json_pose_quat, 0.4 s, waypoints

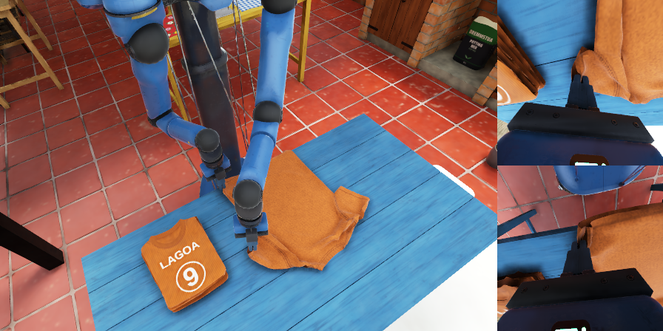R 277 -173 820, 9 0 -100, 0 100 0, 3. L 545 -197 840, 18 -11 -98, 43 90 -2, 2. Base. Camera 863 -331 1676, -56 27 -79, 51 86 -7
{"right": {"position": [0.277, -0.173, 0.820], "rotation": [0.047, 0.000, 0.999, -0.001], "gripper": 0.003}, "left": {"position": [0.545, -0.197, 0.840], "rotation": [0.102, 0.220, 0.970, -0.036], "gripper": 0.002}, "base": [0.000, 0.000, 0.000]}

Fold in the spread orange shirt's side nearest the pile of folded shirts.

{"right": {"position": [0.276, -0.171, 0.821], "rotation": [0.051, 0.000, 0.999, 0.000], "gripper": 0.000}, "left": {"position": [0.545, -0.195, 0.842], "rotation": [0.104, 0.213, 0.971, -0.039], "gripper": 0.000}}
